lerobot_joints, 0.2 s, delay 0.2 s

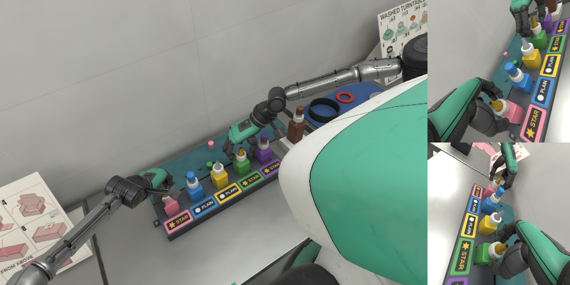R joints 103 48 -118 103 105 -33 -23, 481 -94 124, 0 -1 -100, 40 92 -1, 42, tips 15 18 124, 24 75 125, 6 75 126, -10 40 66, -22 40 59. L joints 104 63 -119 114 72 -34 22, 481 178 124, 0 0 -100, -79 61 0, 42, tips 15 -18 124, 24 -76 126, 6 -76 125, -10 -40 66, -21 -39 59. Torso joints 284. Base. Camera 45 194 776, 61 -27 -74, -50 -86 -10
{"right_j1.pos": 103.1, "right_j2.pos": 48.1, "right_j3.pos": -117.6, "right_j4.pos": 103.2, "right_j5.pos": 104.8, "right_j6.pos": -32.9, "right_j7.pos": -22.6, "right_grip.pos": 44, "right_thumb_x.pos": 15.2, "right_thumb_y.pos": 18.3, "right_thumb_z.pos": 124.3, "right_index_x.pos": 24.1, "right_index_y.pos": 75.2, "right_index_z.pos": 125.3, "right_middle_x.pos": 6.4, "right_middle_y.pos": 75.4, "right_middle_z.pos": 125.6, "right_ring_x.pos": -9.8, "right_ring_y.pos": 40.1, "right_ring_z.pos": 65.7, "right_little_x.pos": -21.6, "right_little_y.pos": 39.5, "right_little_z.pos": 59.5, "left_j1.pos": 104.0, "left_j2.pos": 63.4, "left_j3.pos": -118.6, "left_j4.pos": 113.9, "left_j5.pos": 71.7, "left_j6.pos": -34.4, "left_j7.pos": 21.8, "left_grip.pos": 44, "left_thumb_x.pos": 14.6, "left_thumb_y.pos": -18.3, "left_thumb_z.pos": 124.3, "left_index_x.pos": 24.1, "left_index_y.pos": -75.9, "left_index_z.pos": 125.5, "left_middle_x.pos": 6.0, "left_middle_y.pos": -75.7, "left_middle_z.pos": 125.4, "left_ring_x.pos": -10.0, "left_ring_y.pos": -40.2, "left_ring_z.pos": 66.0, "left_little_x.pos": -21.2, "left_little_y.pos": -39.0, "left_little_z.pos": 59.0, "t1.pos": 284.5, "forward.pos": 0.0, "left.pos": 0.0, "turn_left.pos": 0.0}

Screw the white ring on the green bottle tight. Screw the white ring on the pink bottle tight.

{"right_j1.pos": 90.5, "right_j2.pos": 41.5, "right_j3.pos": -101.7, "right_j4.pos": 85.3, "right_j5.pos": 124.1, "right_j6.pos": -59.1, "right_j7.pos": -72.0, "right_grip.pos": 44, "right_thumb_x.pos": 15.3, "right_thumb_y.pos": 18.2, "right_thumb_z.pos": 124.3, "right_index_x.pos": 24.0, "right_index_y.pos": 75.4, "right_index_z.pos": 125.4, "right_middle_x.pos": 6.4, "right_middle_y.pos": 75.4, "right_middle_z.pos": 125.6, "right_ring_x.pos": -9.9, "right_ring_y.pos": 40.2, "right_ring_z.pos": 65.8, "right_little_x.pos": -21.4, "right_little_y.pos": 39.5, "right_little_z.pos": 59.5, "left_j1.pos": 97.7, "left_j2.pos": 59.2, "left_j3.pos": -112.3, "left_j4.pos": 120.2, "left_j5.pos": 43.8, "left_j6.pos": -57.9, "left_j7.pos": 76.2, "left_grip.pos": 44, "left_thumb_x.pos": 14.7, "left_thumb_y.pos": -18.2, "left_thumb_z.pos": 124.3, "left_index_x.pos": 24.1, "left_index_y.pos": -76.4, "left_index_z.pos": 125.5, "left_middle_x.pos": 6.0, "left_middle_y.pos": -75.7, "left_middle_z.pos": 125.4, "left_ring_x.pos": -10.0, "left_ring_y.pos": -40.1, "left_ring_z.pos": 66.5, "left_little_x.pos": -20.7, "left_little_y.pos": -39.1, "left_little_z.pos": 59.1, "t1.pos": 285.7, "forward.pos": 0.0, "left.pos": 0.0, "turn_left.pos": 0.0}
